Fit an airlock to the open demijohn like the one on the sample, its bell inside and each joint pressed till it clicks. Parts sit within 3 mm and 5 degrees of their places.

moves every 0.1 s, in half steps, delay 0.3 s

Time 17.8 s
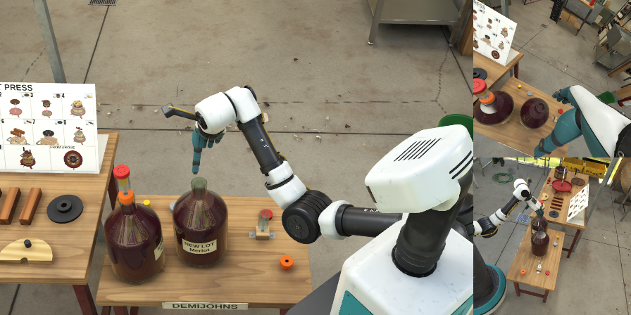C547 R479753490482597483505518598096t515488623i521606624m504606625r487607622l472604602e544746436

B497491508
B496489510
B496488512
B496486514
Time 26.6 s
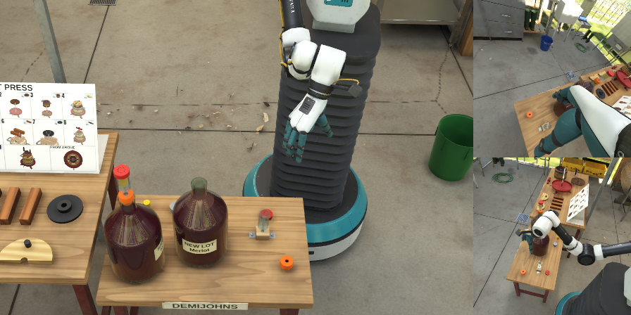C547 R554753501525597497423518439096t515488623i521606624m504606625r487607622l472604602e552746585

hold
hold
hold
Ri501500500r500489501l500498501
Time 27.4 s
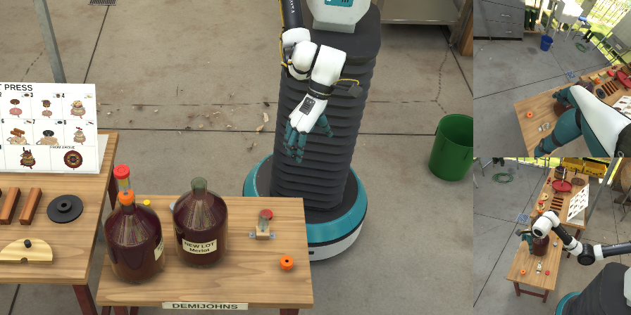C547 R554753500525597497423518439096t515488623i522606624m504606625r487600622l472603603e552746585

Rl502488462
hold
Rt500501500i500499500m500499500r500501495l501501494
R495504489492504506500t500512501i500485501m500488500
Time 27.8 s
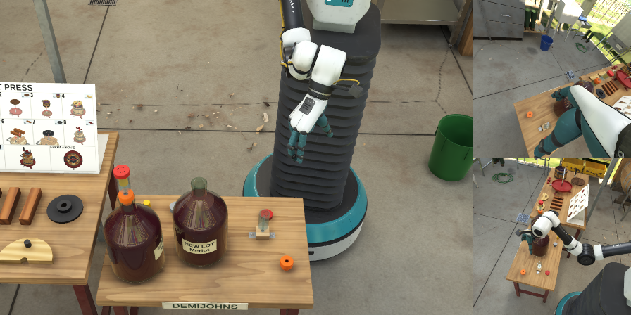C547 R554753500525597497423518439096t515488623i524605624m506606625r490539572l478538570e552746585

R480516470482512513500l500500499
R465530449470516520500t500515501i500487500m500488500
R452538431457516526500t500513500i500489500m500488500
R446546423451516531500t500513500i500495500m500488500
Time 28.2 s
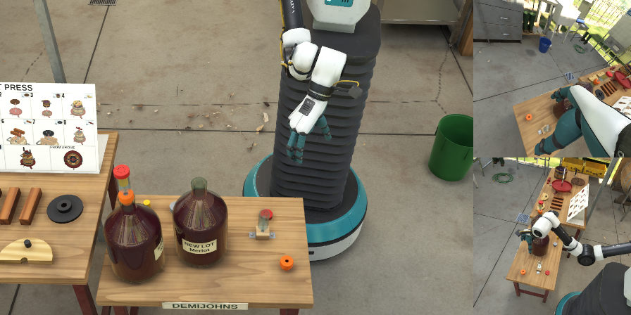C547 R553754498522597493421514440089t515494624i524596626m506600625r490540567l479539560e553746585

R444550420446516535500t500506500i500495500m500489500
R450546432448514534500t500505500i500496500m500495500
R462542451452510533500t500504500i500497500r500500499
R467536462455508533500t501517498i499491499m500494498r500500497l500500498
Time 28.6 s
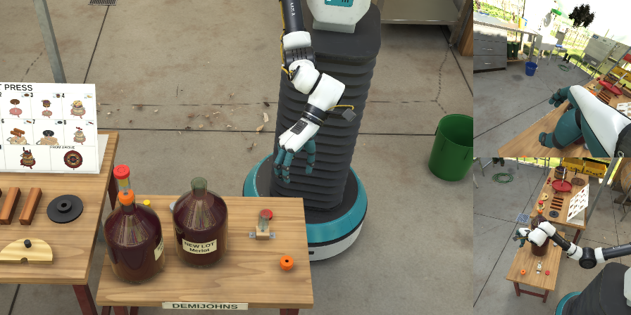C547 R541763482500593462415481452060t515510624i524585625m506585625r490540566l479539560e554751589

R474532472458502531500t500505500i500496500m500496500r500500499l500500499
R484522482465492526500t500497500i500501500m501500500r500500501l500500501
R491518492474486522500m500503501
R492516496477486522500i500503500
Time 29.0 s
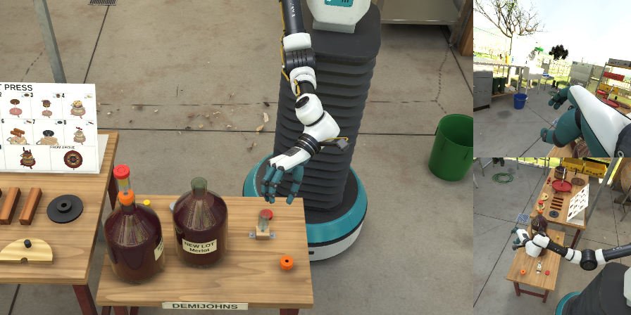C547 R531772470477572434421447470043t515520624i523578625m506579624r490540565l478539559e554754591

R493516498478486524500m500501500
R496512498481482521500
R500508500486478518500l501500500
R502508506489474518500
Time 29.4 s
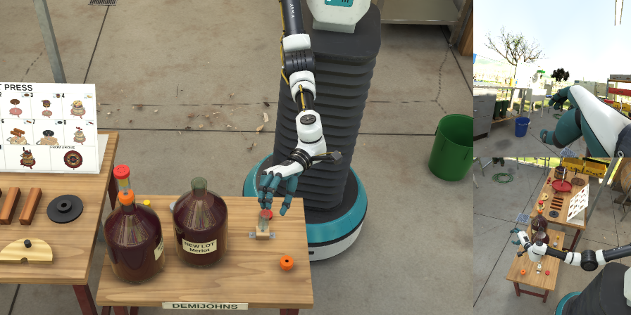C547 R528776467474553419434429475052t515514624i524581625m506580625r490540566l478539560e554756593

R502508509491474519500
R500508507493474518500
R505508506493472518500
R508506507497468517500
